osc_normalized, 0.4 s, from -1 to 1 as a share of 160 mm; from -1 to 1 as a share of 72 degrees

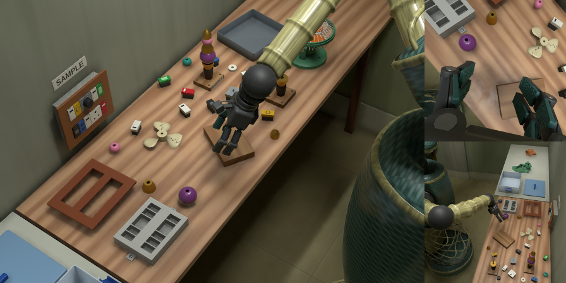R 612 -22 159, 34 24 -91, 59 -81 1, 76. Camera -86 901 1396, 42 -53 -73, -80 -60 -3

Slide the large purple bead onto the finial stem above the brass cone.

[0.052, 0.570, -0.224, 0.000, 0.008, 0.163, -0.36]
